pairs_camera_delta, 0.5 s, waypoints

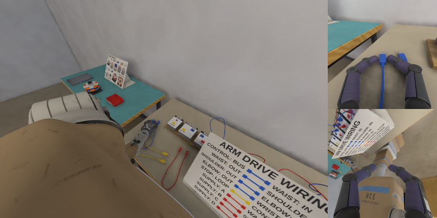R 423 259 84, -38 56 73, 8 81 -58, 28, tips 0 -23 146, 0 22 146. L -93 103 896, 25 -44 86, 96 18 -19, 21, tips 0 20 145, 0 -18 145. Base. Head 50 44. Camera 1526, 0 -72 -69

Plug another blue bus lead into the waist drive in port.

R: position x=+0 y=+0 z=+0 grip=-1 thumb thumb_x=+0 thumb_y=+0 thumb_z=+0 | L: position x=+0 y=+2 z=+2 rotation rx=-0.2 ry=-0.1 rz=+0.0 grip=-21 thumb thumb_x=+0 thumb_y=-8 thumb_z=+1 index index_x=+0 index_y=+7 index_z=+2 | base forward=+0 left=+0 turn_left=+0.0 | head pan=-0.1 tilt=+0.0
